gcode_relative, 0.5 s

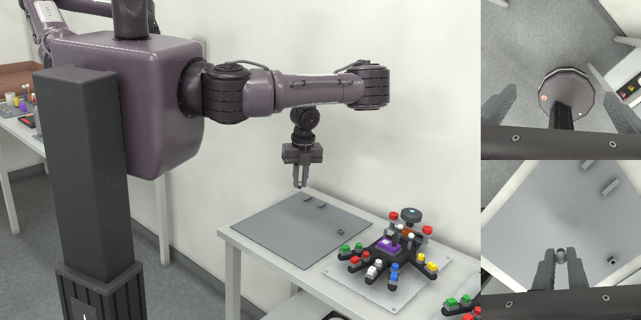R 466 -234 129, 1 0 -100, 58 -81 0, 14. L 424 287 314, 0 -1 -100, 39 -92 0, 110. Base. Camera -679 -684 747, 79 45 -41, 50 -87 1

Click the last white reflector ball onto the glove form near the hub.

T1 G91 G1 X-13.4 Y-116.6 Z6.4 A0.0 B0.0 C0.0 S0.0
T2 G91 G1 X0.0 Y-0.4 Z0.1
